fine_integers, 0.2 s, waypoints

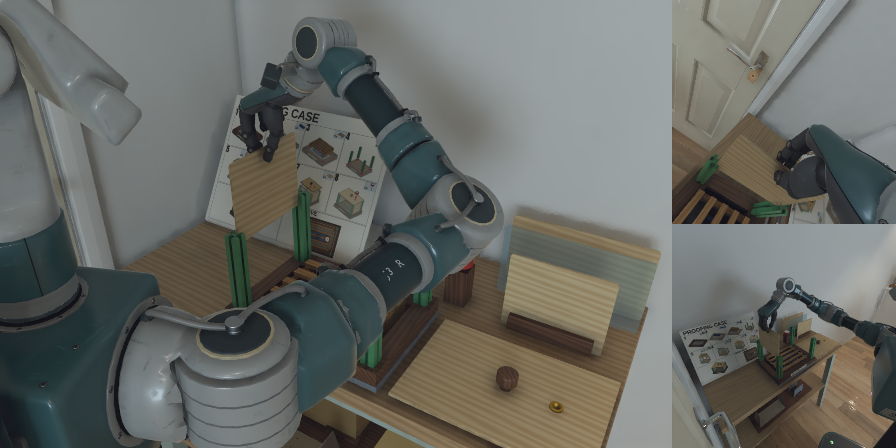R 579 -30 295, 4 6 -100, 36 93 7, 0, tips 15 39 124, 23 54 125, 6 53 125, -10 43 56, -22 41 51. Base. Camera -279 -318 662, 86 17 -49, 19 -98 -1
57917,-3016,29540,5755,30559,992,0,1499,3946,12397,2346,5354,12528,596,5346,12540,-1005,4322,5577,-2178,4149,5122,0,0,0

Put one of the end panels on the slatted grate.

57955,-3056,26102,5765,30549,1004,0,1621,5429,11863,2176,4573,12220,518,4568,12182,-1036,4267,5588,-2123,4104,5165,9,7,0
